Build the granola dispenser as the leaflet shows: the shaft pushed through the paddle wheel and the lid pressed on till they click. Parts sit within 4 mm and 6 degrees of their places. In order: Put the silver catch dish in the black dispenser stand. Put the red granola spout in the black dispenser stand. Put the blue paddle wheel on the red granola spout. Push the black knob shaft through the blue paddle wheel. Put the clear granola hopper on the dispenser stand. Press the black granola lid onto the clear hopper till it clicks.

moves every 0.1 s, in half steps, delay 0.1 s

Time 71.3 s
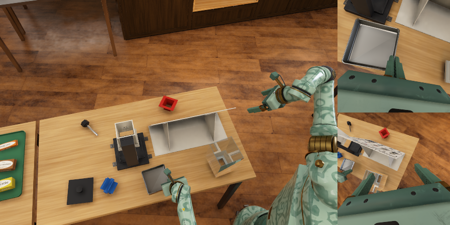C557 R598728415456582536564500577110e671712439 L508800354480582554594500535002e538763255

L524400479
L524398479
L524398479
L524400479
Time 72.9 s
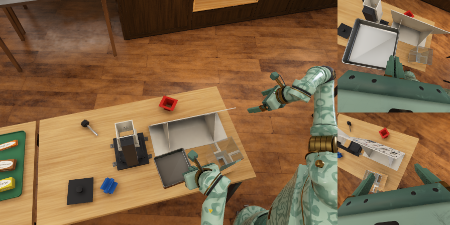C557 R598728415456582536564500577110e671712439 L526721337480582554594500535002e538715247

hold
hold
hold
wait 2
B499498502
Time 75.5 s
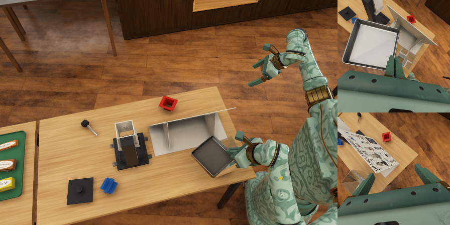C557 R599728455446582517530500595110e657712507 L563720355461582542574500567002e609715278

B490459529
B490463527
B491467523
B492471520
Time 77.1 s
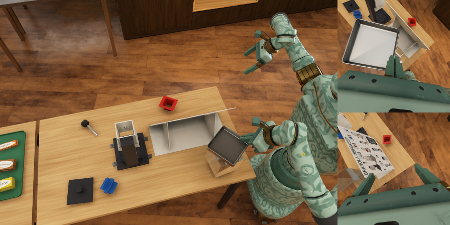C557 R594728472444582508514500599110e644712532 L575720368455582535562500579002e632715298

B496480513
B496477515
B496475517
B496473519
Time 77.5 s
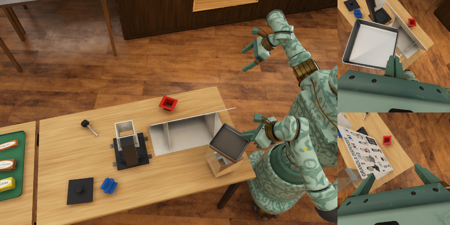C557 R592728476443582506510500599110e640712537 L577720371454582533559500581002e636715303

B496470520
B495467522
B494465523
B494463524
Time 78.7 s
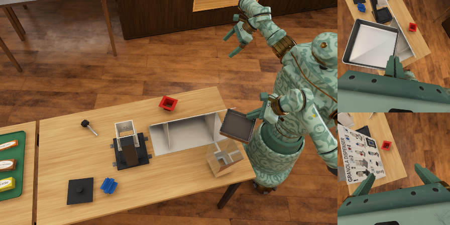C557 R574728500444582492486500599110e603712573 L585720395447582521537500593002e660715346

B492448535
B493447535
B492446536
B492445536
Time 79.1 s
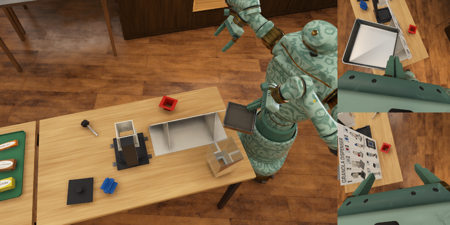C557 R565728509445582486475500597110e585712585 L586720405445582515527500596002e667715365

B492444536
B492444537
B492444538
B492444538
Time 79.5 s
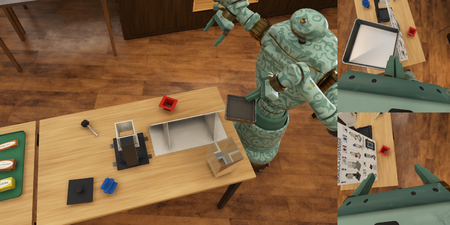C557 R553728518447582479464500593110e566712595 L587720417443582509516500599002e672715386

B492444537
B492444537
B492444537
B492444537
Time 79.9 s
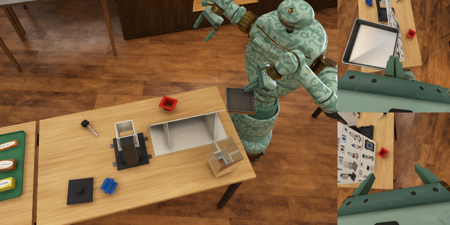C557 R541728525450582473454500589110e545712603 L586720429443582502504500600002e674715408

B493445536
B493446536
B492447535
B492448534
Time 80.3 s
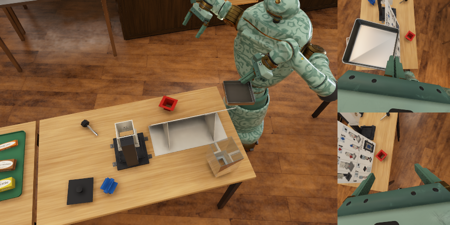C557 R530728530452582469445500584110e528712607 L584720439443582496494500600002e674715423

B493449534
B493450533
B493452532
B493454531
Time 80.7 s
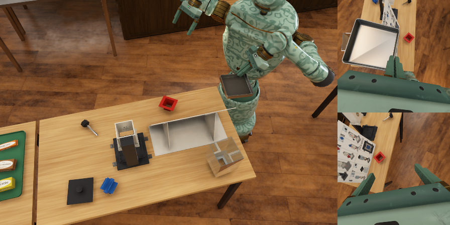C557 R518728534456582464437500578110e508712611 L581720449444582491484500599002e672715443

B493455530
B494457529
B494459527
B494461526
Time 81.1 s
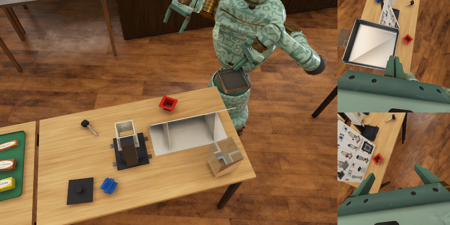C557 R507728536460582460430500571110e490712612 L578720458445582485475500597002e669715460

B494463525
B495465523
B495467521
B495470520
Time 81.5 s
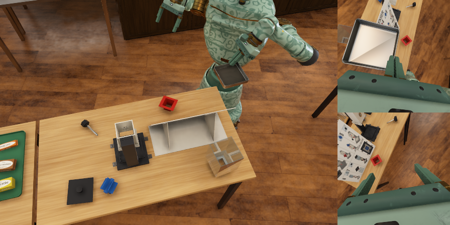C557 R497728538463582457424500565110e472712612 L574720465446582481467500594002e663715477

B496473518
B496475516
B496478515
B497481513
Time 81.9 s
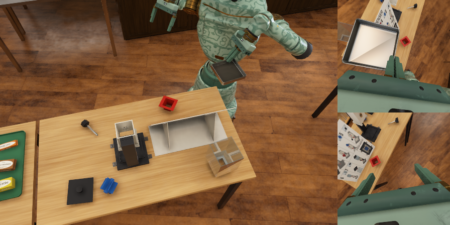C557 R490728538465582455421500561110e462712611 L571720470447582478462500592002e660715486

B497483511
B498486509
B498489508
B498491506
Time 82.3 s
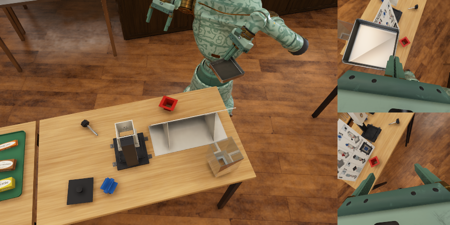C557 R486728538467582454419500558110e456712610 L569720473448582476459500591002e658715491

B499494504
hold
B500498501
B501495503
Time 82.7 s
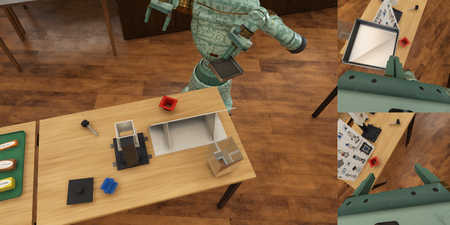C557 R485728538467582453418500557110e454712610 L569720473448582476458500591002e657715493

B502491506
B502487508
B502483511
B503479515
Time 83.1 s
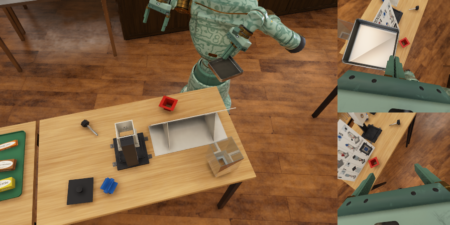C557 R482728537468582453417500556110e449712607 L567720474449582475456500590002e655715495

B505475517
B505470520
B505466522
B506463525
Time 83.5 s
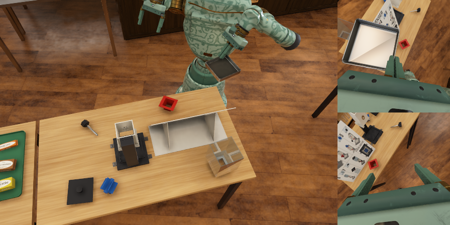C557 R475728533471582451414500552110e440712603 L563720474450582472452500588002e650715500

B507460527
B508456529
B509453531
B509450533
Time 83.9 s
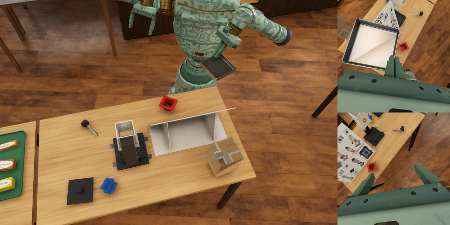C557 R462728526475582449410500544110e418712590 L555720475453582468444500583002e638715509

B509447535
B510444537
B511442539
B511441540
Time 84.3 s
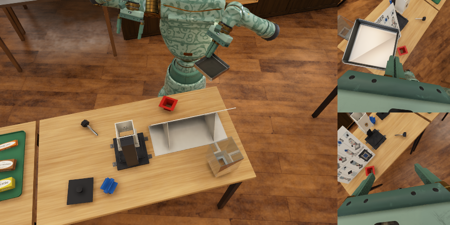C557 R450728517480582447406500535110e402712578 L547720476456582463436500577002e628715516

B511439541
B511437542
B512436543
B512435543
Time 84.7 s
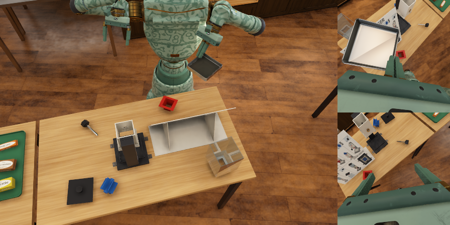C557 R433728501488582444402500521110e374712552 L535720474462582457426500567002e607715527

B512434543
B513434544
B513434544
B512434544
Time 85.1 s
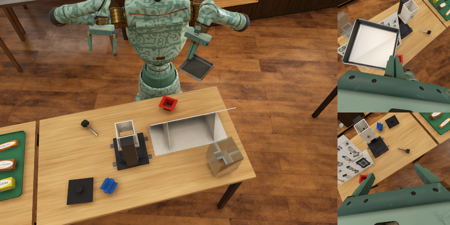C557 R419728484496582443400500508110e354712527 L524720471468582453418500557002e588715533

B512434544
B512435543
B512436543
B512438542
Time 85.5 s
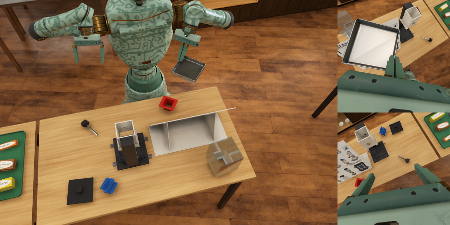C557 R408728466503582443400500494110e338712500 L513720467475582449411500545002e569715537

B512439541
B511440540
B510443538
B510445536
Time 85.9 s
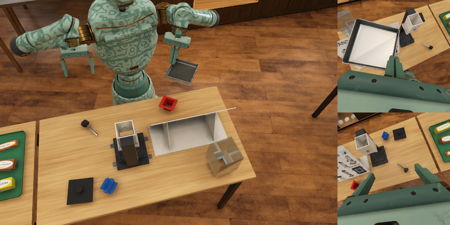C557 R400728447511582444402500482110e326712473 L505720462481582446406500533002e551715539

B509447535
B509450533
B508454531
B508457529
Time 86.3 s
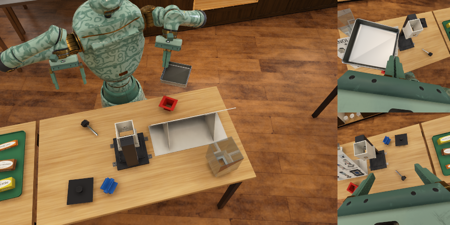C557 R394728431516582445404500472110e319712449 L497720456487582444403500523002e536715538

B507460527
B506463525
B505466522
B505470519
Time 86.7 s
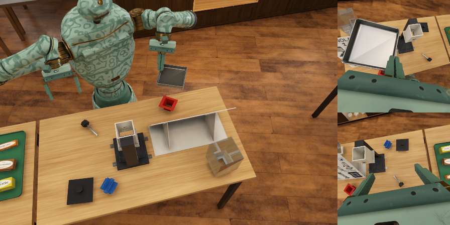C557 R392728418521582447407500464110e315712431 L492720452491582443401500515002e525715536

B505475517
B504479514
B502483511
B502487509
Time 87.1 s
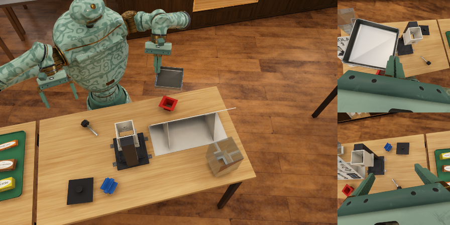C557 R391728410523582448409500460110e314712421 L490720449494582443401500511002e518715535

B501491506
hold
hold
hold
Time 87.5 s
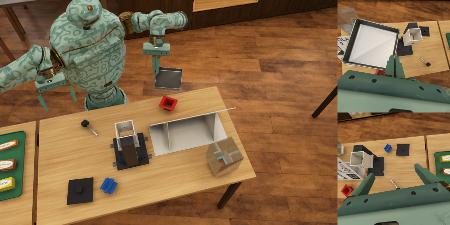C557 R390728408524582448409500458110e313712418 L488720448495582443400500509002e517715535

hold
hold
B501500500
B504497502
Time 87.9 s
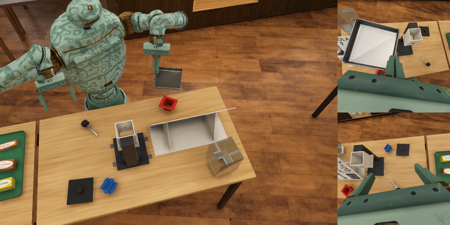C557 R391728408524582448409500458110e313712418 L489720448495582443400500509002e517715535

B509493505
B514490508
B518488511
B521486512
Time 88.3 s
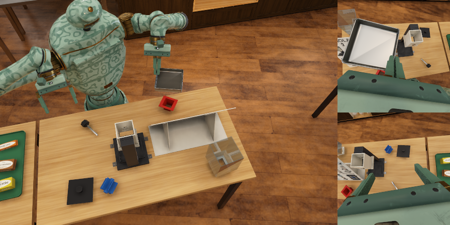C557 R393728403525582449410500457110e317712409 L491720444496582443400500507002e517715531

B521485512
B519486511
B516489508
B511493505
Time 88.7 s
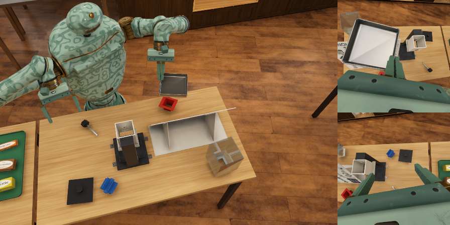C557 R399728393526582450411500454110e321712400 L494720438498582443400500504002e518715526

hold
hold
hold
hold
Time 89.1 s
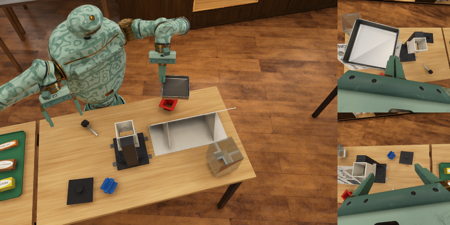C557 R400728391527582450412500453110e323712396 L496720436498582443400500503002e519715524

hold
hold
hold
L470534507500496500500
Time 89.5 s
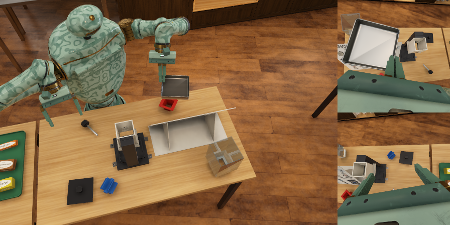C557 R400728391527582450412500453110e323712396 L496720436498582443400500503002e519715524

L442572509500494500500
L433584512499494499500
L432584513500494500500
L432584513500494500500
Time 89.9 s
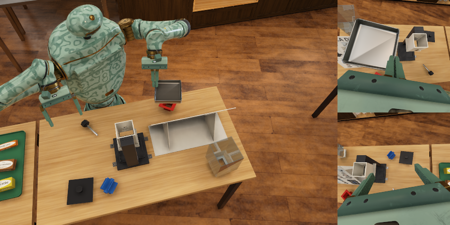C557 R400728391527582450412500453110e323712396 L484735438502582442400501499002e520720524

L432584513500494500500
L432584513500494500500
L432582511500494500500e493526462
L431582509500494500500e488530450
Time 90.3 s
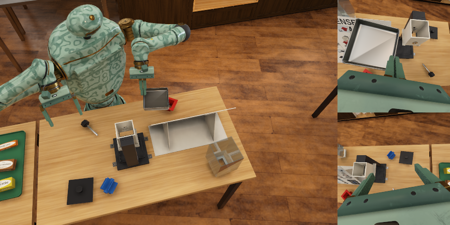C557 R400728391527582450412500453110e323712396 L469754441505582443400501493002e519725518

L431582506500494500500
L429582502500494500500
L428582501500492500500
L428580495500492500500
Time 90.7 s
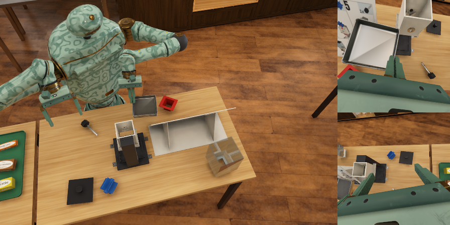C557 R400728391527582450412500453110e323712396 L454773442507582443401501488002e513731503

L428578489499494501500
L428576481499494501500e441550426
L434576472500492500500e440556433
L451574453500492500500
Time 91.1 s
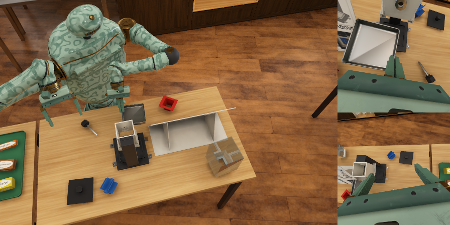C557 R400728391527582450412500453110e323712396 L438790438510582444402500482002e500741487

L470566435500494500500
L491552425500494500500
L506538424499494499500
L511522439
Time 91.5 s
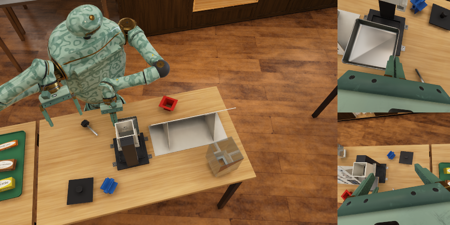C557 R400728391527582450412500453110e323712396 L433804424513582445403500477002e491751481

L510510459
L509502477
L507498487
L504498493
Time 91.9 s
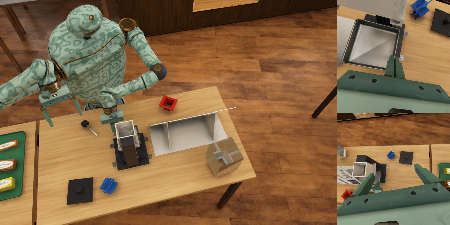C557 R400728391527582450412500453110e323712396 L434807416514582444403500476002e490753481

hold
hold
hold
hold
L503510483503500503500
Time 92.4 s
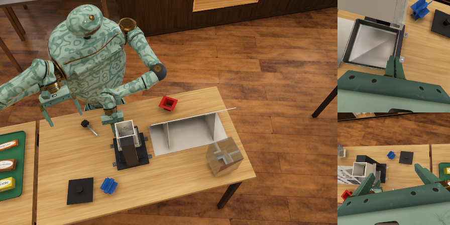C557 R400728391527582450412500453110e323712396 L435807415514582444403500476002e490753481

L503520466506500509500
L502526459507500510500
L502524462506500509500
L502522476
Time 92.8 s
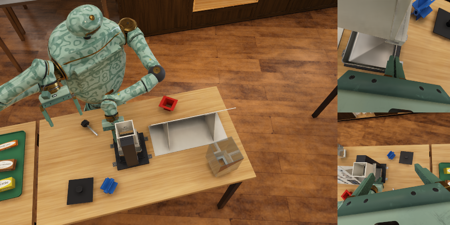C557 R400728390527582450412500453110e323712396 L435812408509585448403496476002e488756480

L500520492
L501512499
L504504499
L510500493
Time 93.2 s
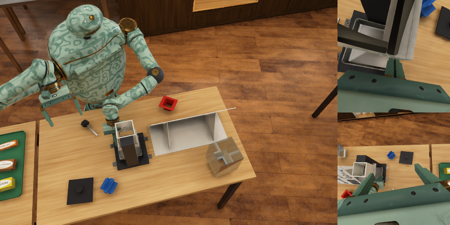C557 R400728391527582450412500453110e323712396 L435815405508585448403495476002e486759480

L514500489
L509506494499500496500
L503512497496500490500
L500518500493500487500
